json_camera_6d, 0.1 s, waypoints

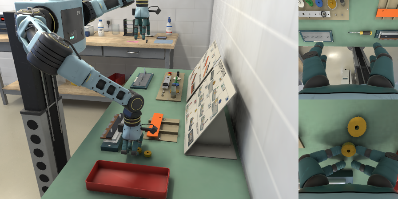R -61 205 953, 0 91 41, -18 41 -90, 23, tips 19 -19 109, 19 21 109, -19 13 106, -19 -13 107. L -34 -325 1252, 0 91 41, -18 41 -90, 112, tips 19 66 131, 19 -66 131, -19 -66 131, -19 66 131. Base. Camera 577, 0 -91 -41
{"right": {"position": [-0.061, 0.205, 0.953], "rotation": [0.984, 0.074, -0.164, -0.180, 0.408, -0.895], "gripper": 0.023, "thumb": [0.019, -0.019, 0.109], "index": [0.019, 0.021, 0.109], "middle": [-0.019, 0.013, 0.106], "ring": [-0.019, -0.013, 0.107]}, "left": {"position": [-0.034, -0.325, 1.252], "rotation": [0.985, 0.075, -0.158, -0.175, 0.407, -0.896], "gripper": 0.112, "thumb": [0.019, 0.066, 0.131], "index": [0.019, -0.066, 0.131], "middle": [-0.019, -0.066, 0.131], "ring": [-0.019, 0.066, 0.131]}, "base": [0.000, 0.000, 0.000]}

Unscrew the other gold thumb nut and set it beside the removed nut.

{"right": {"position": [-0.060, 0.204, 0.952], "rotation": [0.984, 0.073, -0.163, -0.179, 0.408, -0.895], "gripper": 0.033, "thumb": [0.019, -0.024, 0.109], "index": [0.019, 0.024, 0.109], "middle": [-0.019, 0.019, 0.106], "ring": [-0.019, -0.018, 0.107]}, "left": {"position": [-0.034, -0.325, 1.252], "rotation": [0.985, 0.076, -0.158, -0.175, 0.407, -0.896], "gripper": 0.112, "thumb": [0.019, 0.066, 0.131], "index": [0.019, -0.066, 0.131], "middle": [-0.019, -0.066, 0.131], "ring": [-0.019, 0.066, 0.131]}, "base": [0.000, 0.000, 0.000]}
